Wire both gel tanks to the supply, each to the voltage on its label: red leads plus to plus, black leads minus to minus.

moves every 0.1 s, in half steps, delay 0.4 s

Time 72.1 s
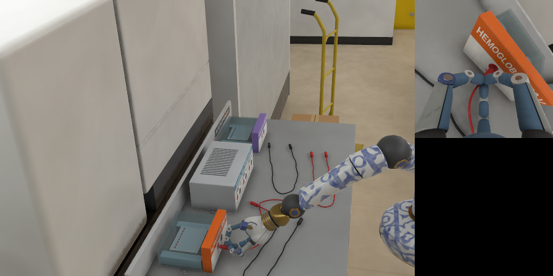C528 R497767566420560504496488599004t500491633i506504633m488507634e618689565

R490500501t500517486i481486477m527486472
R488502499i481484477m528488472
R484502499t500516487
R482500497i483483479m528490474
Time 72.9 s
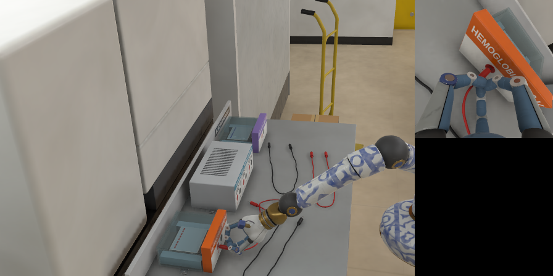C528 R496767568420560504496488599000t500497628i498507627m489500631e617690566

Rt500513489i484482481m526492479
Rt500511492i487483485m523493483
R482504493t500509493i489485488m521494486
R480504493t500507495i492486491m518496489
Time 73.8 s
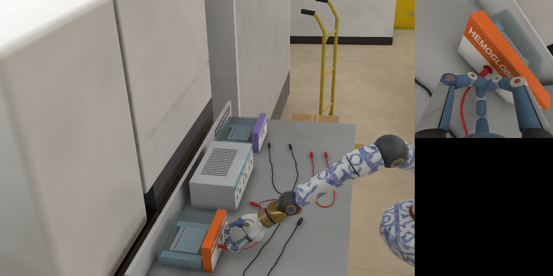C528 R495766568420560504496488599000t500498628i498508627m489500629e616690567

R476508500
Rt500502499i499494498m505500500
R494506500t500503498i498494497m506500498
R494504498i497493497m507499498
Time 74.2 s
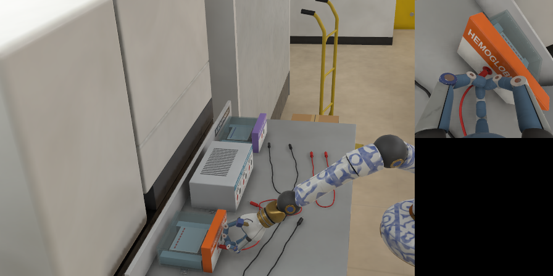C528 R494765568420559503496489599000t500494631i501506630m490501629e616690567

Rt500504497i496493496
R494504496m508499497
Rt500505497i495493495m509498496
R494506494i495492494
Rt500506496i494492494m510498495
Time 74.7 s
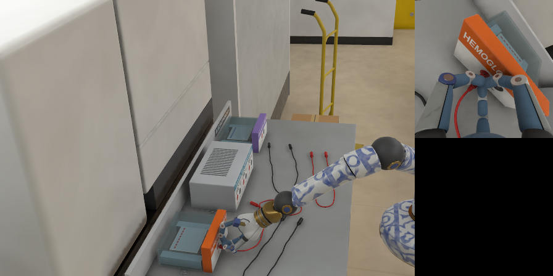C528 R492766569420559504496488599000t500494631i502506631m491502630e615691567

Ri493491493m511497494
Rt500507496
R498502500t500507495i492490492m512496493
Ri492490491
Rt500507494m513495492
Rt500508493i491490489m513495491
Ri490490489
Rt500506494i492493491m511496492
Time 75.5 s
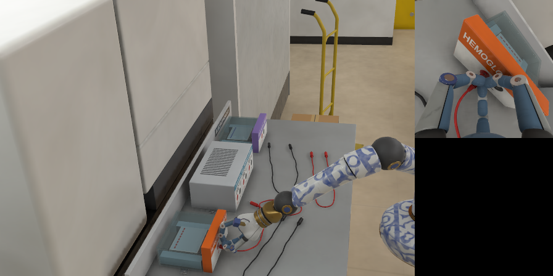C528 R492766569420559504496488599000t500495631i502506631m491502630e615691567

R500502496t500498498i500498496m503500497
R504502496t500489501i510504501m494504501
R508502495t500486502i514506502m491506503
R512502495i512505503
R516500495t500495501i508502502m494505503
R518506493m497503502
R519512491t500501501i501499501m500501501
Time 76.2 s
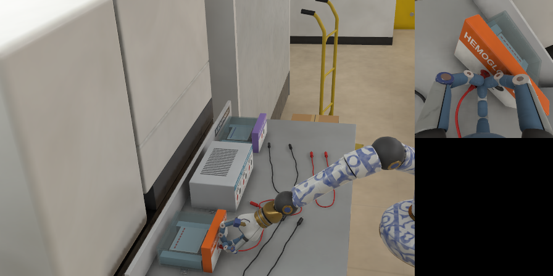C528 R492766569420559504496488599001t500491630i504506630m491502629e615691567

R515514491t500501500m501500500
Rt500501500
Rt500501500i499499500m501500500
Rt500501500m501500500
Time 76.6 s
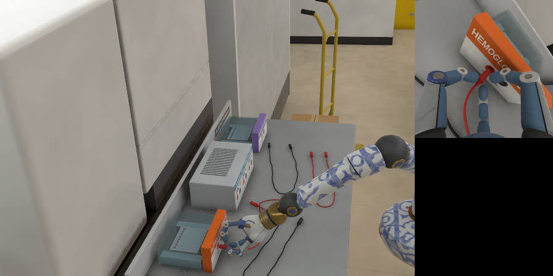C528 R496767567420559504496488599022t500481632i516510632m483509633e617689566

Rt500501500m502500500
Rt500505500i496497500m505498500
R500498502i496497500
Rt500505500i495497500m504497500
R500498502500502500500t500504500i495497500m505497500
R498500502t500505500i495497500
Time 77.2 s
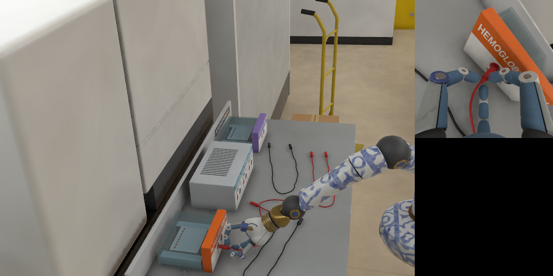C528 R497768566420559504496488599020t500482633i515509633m484509633e618689565

R498500500t500505500i495497500m505497500
R498500502t500500499i499499499m501499499
R496500502t500508493i489493491m512493490
R494502502t500516486i480488480m521488478
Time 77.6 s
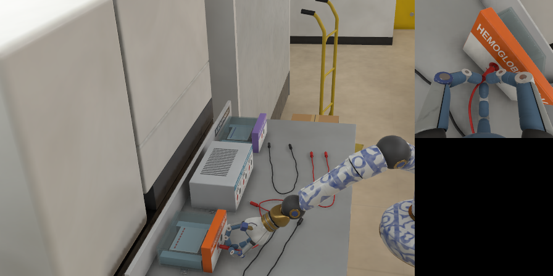C528 R497768567420560504497488599008t500488633i510506633m489506633e618689564

Rt500520482i477487475m525486472
R494500502t500522481i478488476m527484470
Ri479488478
Rm527484470
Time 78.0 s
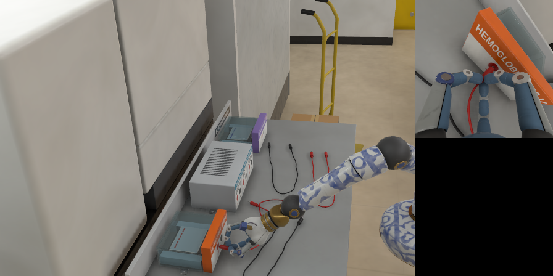C528 R497768567420560505497488599005t500489633i508504633m490505634e618690564

hold
hold
hold
hold
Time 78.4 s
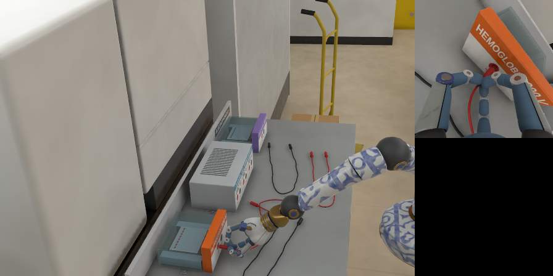C528 R497768567420560505497488599000t500490633i503502628m491506633e618690564

hold
hold
hold
hold
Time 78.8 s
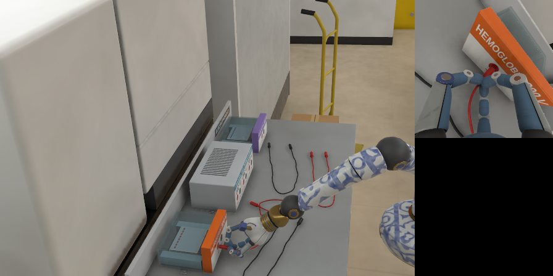C528 R497768567420560505497488599000t500490633i503502628m491506633e618690564

hold
hold
hold
hold
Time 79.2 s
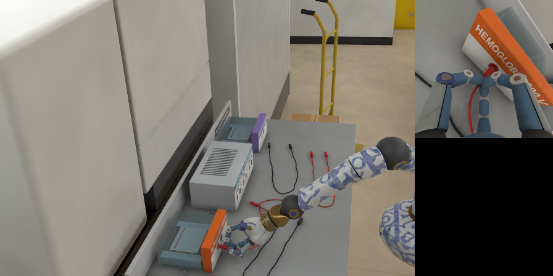C528 R497768567420560505497488599000t500490633i503502628m491506633e618690564

hold
hold
hold
hold
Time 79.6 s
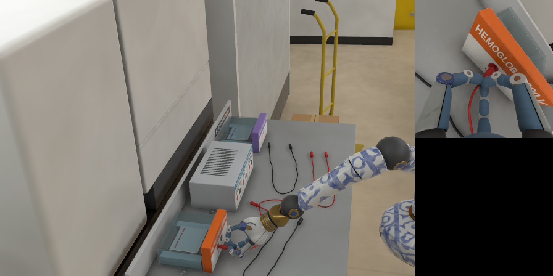C528 R497768567420560505497488599000t500490633i503502628m491506633e618690565

R492498503
R488496507502498502500
R483496509
R481496509m528484469
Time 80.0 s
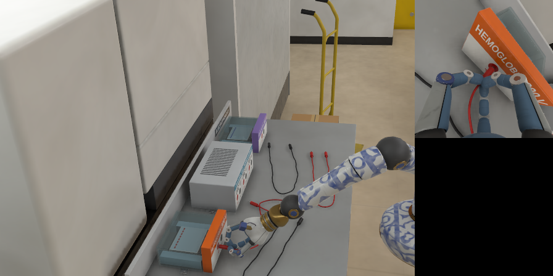C528 R497768567420560505497488599000t500490633i502502628m491506633e618690565

R484496507
R480498507i481488480
R476500506
R473500508
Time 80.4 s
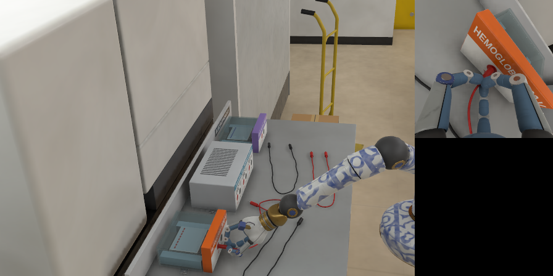C528 R496767567420560504496488599000t500490633i502502628m490506633e617690566

R473500508
hold
hold
R486500507t500519484i484490484m527485474
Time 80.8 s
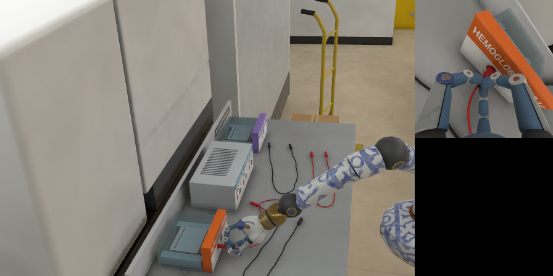C528 R495767567420560504496488599000t500490633i501502627m489505633e616691566

R498498504t500509492i496497495m515492487
R506492502500500500500t500495498i510505503m500501497
R516484499498500494500t500491500i516509505m493505499
R533470492499496486500t500491501
R547462487501494478500t500494501
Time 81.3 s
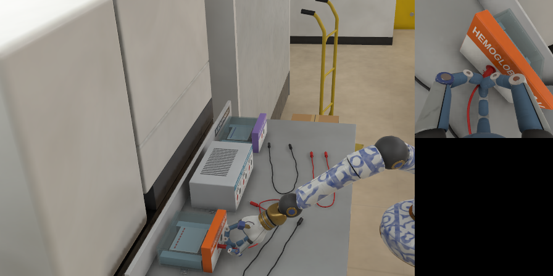C528 R495767567420560504496488599000t500489633i501501627m489505633e616690566

R546464495504494470500m497502501
R542470507504496468500
R535486540506506472500
R531500574507518478500
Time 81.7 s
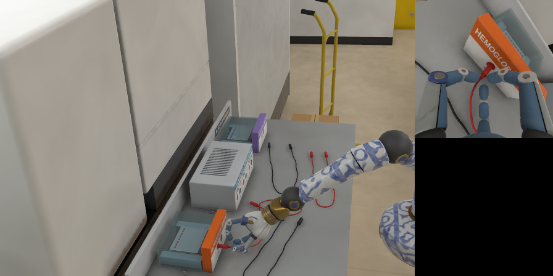C528 R500763567424565502493489599020t500481633i515509632m484509632e620686567

R526506592507524484500
R524506598507526488500
R524504598507526488500
R524502598505526488500
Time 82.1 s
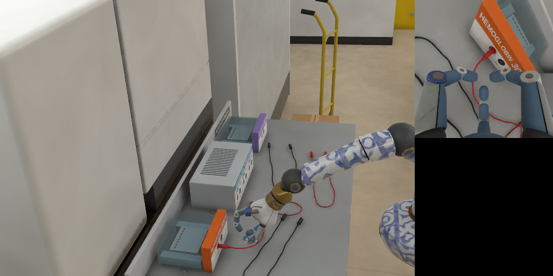C528 R510758572439579506493487599024t500480632i517510632m483510632e624681567

R524502600505528488500
R522504598505528488500
R522510596505526490500
R522518594503522490500
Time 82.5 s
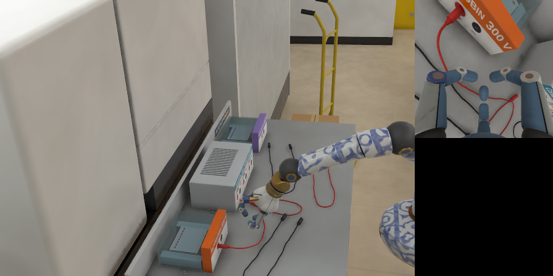C528 R516760593449584520510483598024t500480632i517510632m483510632e624680568

R522528588503518492500
R519536579502514494500
R514534561502510496500
R509526543500506498500
